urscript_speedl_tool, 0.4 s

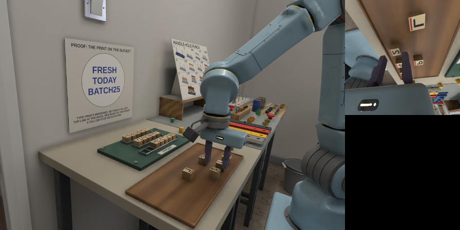R 115 238 496, 0 100 0, -85 0 53, 35. Camera 291, 2 25 97, 100 -8 0

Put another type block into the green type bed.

speedl(in_tool([0.000, -0.004, 0.015, 0.00, 0.00, 0.00]), a=5)
rq_move(130)
